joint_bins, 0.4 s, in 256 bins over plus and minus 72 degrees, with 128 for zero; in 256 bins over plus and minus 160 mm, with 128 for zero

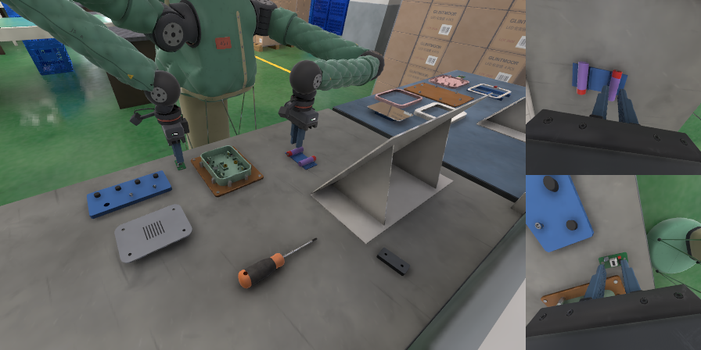R joints -13 122 -15 142 87 -48 -21, 428 -441 36, 0 0 -100, -96 27 0, 28. L joints 76 18 -81 109 78 -98 -11, 635 -121 52, 0 0 -100, -98 18 0, 17. Torso joints 574. Camera 1042 -679 473, -54 54 -64, 69 72 3

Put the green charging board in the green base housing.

124 126 129 127 123 128 131 64 128 128 128 128 128 128 128 40 128
